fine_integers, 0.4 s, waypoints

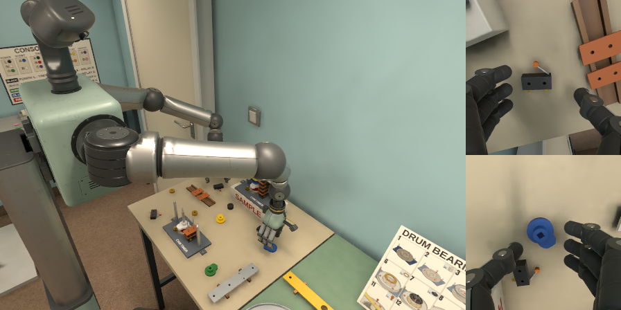R 563 -284 59, -5 -1 -100, -99 -14 5, 48, tips 0 -34 145, 23 33 146, 0 32 147, -23 32 147. L 613 157 71, 0 0 -100, -91 41 0, 73, tips 0 46 145, 23 -44 146, 0 -45 147, -23 -45 146. Base. Camera -56 -811 939, 53 66 -53, 78 -62 0
56340,-28356,5931,23450,-20292,-550,4826,0,-3368,14479,2303,3253,14642,0,3228,14657,-2303,3239,14657,61270,15737,7098,-17059,26370,-23,7323,0,4627,14500,2303,-4440,14636,0,-4466,14672,-2303,-4499,14645,0,0,0

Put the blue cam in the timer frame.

56351,-28382,5951,23451,-20296,-559,4845,0,-3437,14478,2303,3248,14639,0,3166,14652,-2303,3230,14664,62904,16901,5225,-18479,25338,-51,7396,0,4631,14499,2303,-4472,14637,0,-4541,14670,-2303,-4532,14646,17,3,1
